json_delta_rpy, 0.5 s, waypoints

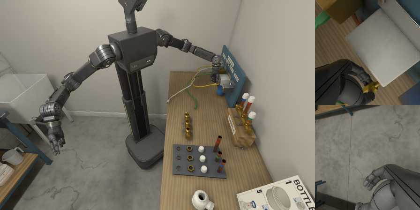R 303 -653 1116, 94 -10 -32, -33 -34 -88, 33, tips 13 16 104, 20 62 105, 6 62 105, -8 34 56, -18 33 50. L 395 551 999, 60 -49 -63, 46 -43 78, 11, tips 10 -29 103, 18 -52 104, 8 -54 104, -9 -36 47, -19 -35 43. Base. Camera 922 -495 1723, -60 45 -66, 63 77 -5

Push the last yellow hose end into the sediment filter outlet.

{"right": {"position": {"x": 3.2, "y": 2.6, "z": 0.6}, "rotation": {"roll": -0.2, "pitch": 0.2, "yaw": 0.0}, "thumb": {"thumb_x": -0.2, "thumb_y": -0.6, "thumb_z": -0.1}, "index": {"index_x": 0.1, "index_y": 0.6, "index_z": 0.1}, "middle": {"middle_x": 0.1, "middle_y": 0.1, "middle_z": -0.2}, "ring": {"ring_x": -0.6, "ring_y": 0.2, "ring_z": 0.4}, "little": {"little_x": 0.1, "little_y": 0.0, "little_z": 0.0}}, "left": {"position": {"x": 8.5, "y": 7.3, "z": -0.5}, "rotation": {"roll": 0.1, "pitch": -0.2, "yaw": 0.1}, "grip": 0.00, "thumb": {"thumb_x": 6.6, "thumb_y": -28.0, "thumb_z": -14.0}, "index": {"index_x": -0.6, "index_y": 14.1, "index_z": -5.0}, "middle": {"middle_x": -4.0, "middle_y": 14.0, "middle_z": -6.0}, "ring": {"ring_x": 0.3, "ring_y": 0.2, "ring_z": 0.0}, "little": {"little_x": 0.5, "little_y": 1.0, "little_z": -0.1}}}
